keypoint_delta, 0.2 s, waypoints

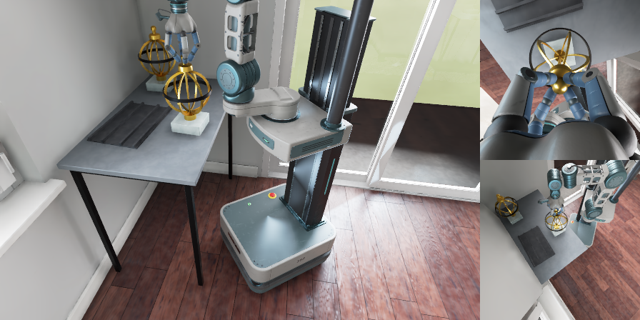R -209 385 1121, 0 100 0, 95 0 30, 23, tips 0 -21 157, 21 0 157, 0 21 157, -21 0 157. Base. Camera 1457, 1 62 78, 100 -2 0

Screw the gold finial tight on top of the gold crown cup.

R500500500513499519487499481t500506498i490500496m500490496r510500495 B500500500
